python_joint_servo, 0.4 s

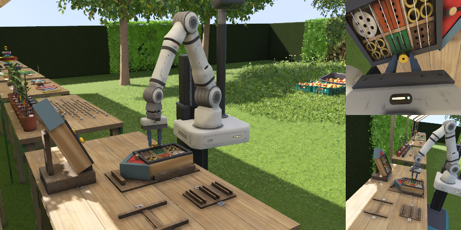R joints 65 19 132 -1 29 -63, 216 -344 105, 0 -1 -100, -3 -100 1, 33. Torso joints 496. Base. Camera 1553 -737 594, -91 33 -25, 35 94 -2
arm.servo_j([1.142, 0.325, 2.308, -0.012, 0.504, -1.106])
arm.gripper.move(0.033)
torso.move(0.496)
base.move(0.000, 0.000, 0.000)

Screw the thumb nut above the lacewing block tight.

arm.servo_j([1.141, 0.324, 2.308, -0.012, 0.503, -2.031])
base.move(0.000, 0.000, -0.001)
